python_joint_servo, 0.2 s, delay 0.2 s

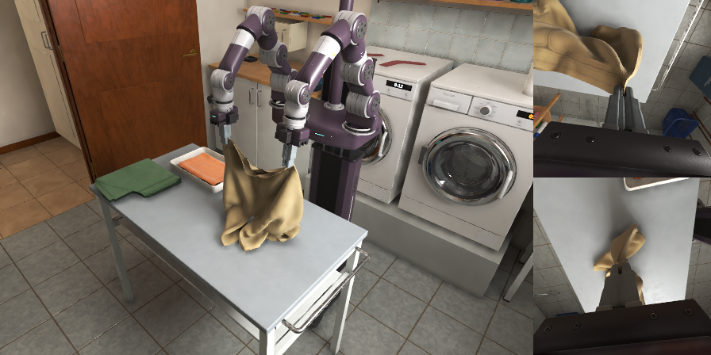R joints -8 36 -13 110 0 47 -82, 470 -134 1130, 0 0 -100, -100 0 0, 3. L joints -3 31 -14 114 -1 41 4, 480 167 1156, 13 0 -99, 0 100 0, 3. Torso joints 830. Base. Camera 1279 760 1727, -64 -55 -54, -66 75 2
right.servo_j([-0.134, 0.637, -0.233, 1.915, 0.002, 0.820, -1.436])
right.gripper.move(0.003)
left.servo_j([-0.057, 0.545, -0.249, 1.994, -0.016, 0.715, 0.068])
left.gripper.move(0.003)
torso.move(0.830)
base.move(0.000, 0.000, 0.000)

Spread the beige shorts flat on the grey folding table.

right.servo_j([-0.134, 0.636, -0.222, 1.916, 0.002, 0.810, -1.437])
right.gripper.move(0.000)
left.servo_j([-0.057, 0.557, -0.262, 2.006, -0.015, 0.705, 0.067])
left.gripper.move(0.005)
torso.move(0.850)
